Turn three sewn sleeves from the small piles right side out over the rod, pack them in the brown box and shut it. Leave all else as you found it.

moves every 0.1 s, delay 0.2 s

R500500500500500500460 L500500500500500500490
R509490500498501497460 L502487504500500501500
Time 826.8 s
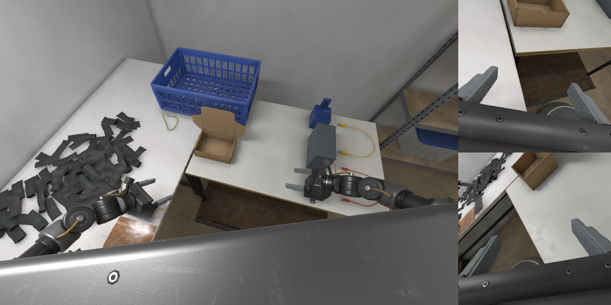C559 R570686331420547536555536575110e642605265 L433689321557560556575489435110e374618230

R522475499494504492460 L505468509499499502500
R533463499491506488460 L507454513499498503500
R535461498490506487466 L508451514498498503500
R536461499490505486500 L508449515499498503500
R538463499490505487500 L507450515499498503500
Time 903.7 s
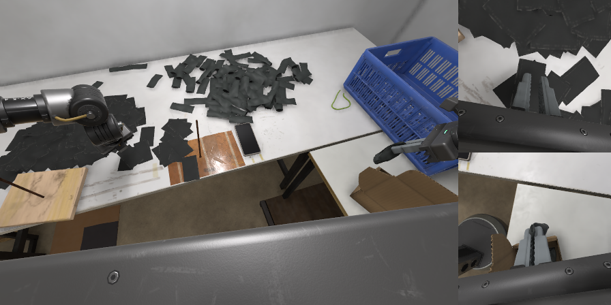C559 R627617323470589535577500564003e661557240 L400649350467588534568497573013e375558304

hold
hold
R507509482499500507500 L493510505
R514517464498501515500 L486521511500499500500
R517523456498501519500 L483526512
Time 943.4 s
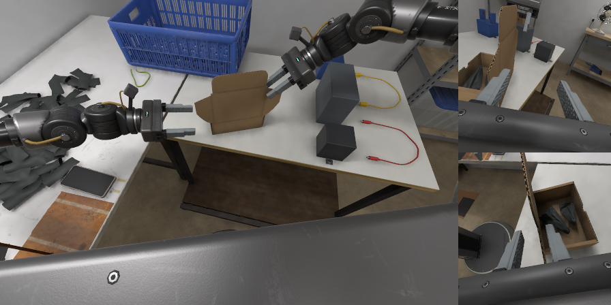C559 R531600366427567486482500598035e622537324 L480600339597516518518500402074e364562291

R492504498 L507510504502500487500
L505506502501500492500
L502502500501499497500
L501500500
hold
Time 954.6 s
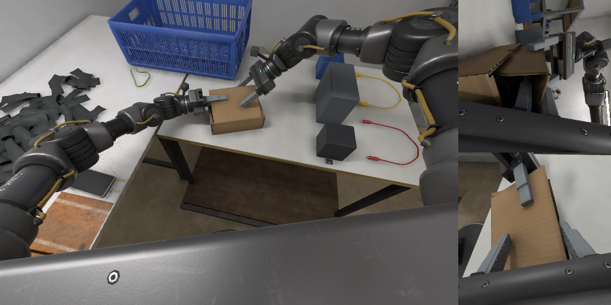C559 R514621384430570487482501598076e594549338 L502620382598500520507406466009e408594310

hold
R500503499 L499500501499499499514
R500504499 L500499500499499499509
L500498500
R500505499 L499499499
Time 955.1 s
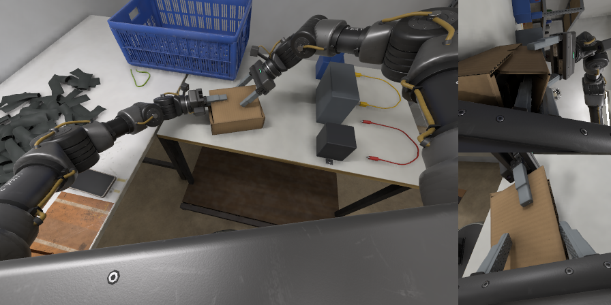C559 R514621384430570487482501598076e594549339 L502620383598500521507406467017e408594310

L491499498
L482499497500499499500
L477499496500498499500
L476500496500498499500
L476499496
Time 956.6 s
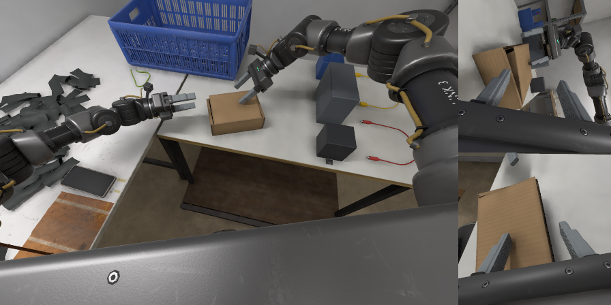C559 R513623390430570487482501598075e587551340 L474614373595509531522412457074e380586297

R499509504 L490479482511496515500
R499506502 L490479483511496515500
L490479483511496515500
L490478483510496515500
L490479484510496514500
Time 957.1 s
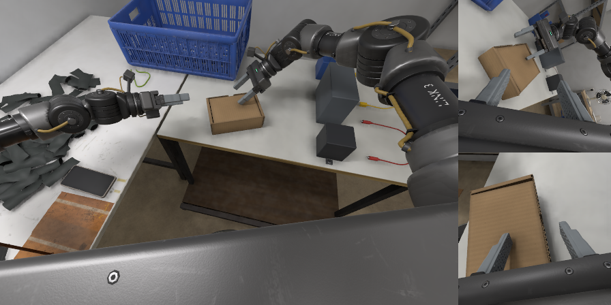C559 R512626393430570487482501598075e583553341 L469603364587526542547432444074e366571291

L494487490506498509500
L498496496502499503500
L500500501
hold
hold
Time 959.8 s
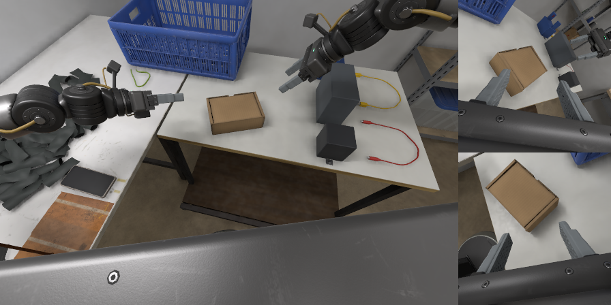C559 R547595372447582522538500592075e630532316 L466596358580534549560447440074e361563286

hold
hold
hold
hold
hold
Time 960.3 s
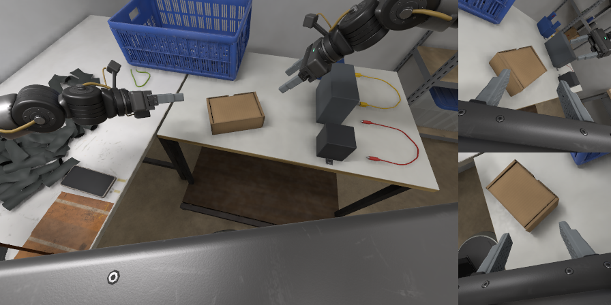C559 R547595372447582522538500592075e630532316 L466596358580534549560447440074e361563286

hold
hold
hold
hold
hold
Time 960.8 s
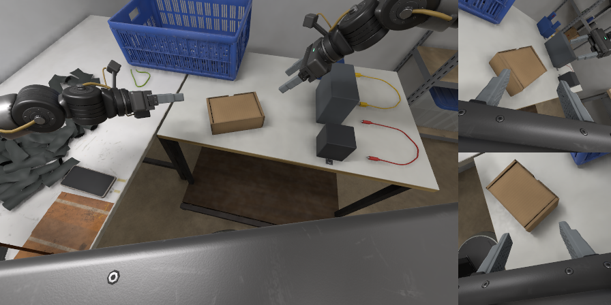C559 R547595372447582522538500592075e630532316 L466596358580534549560447440074e361563286

done
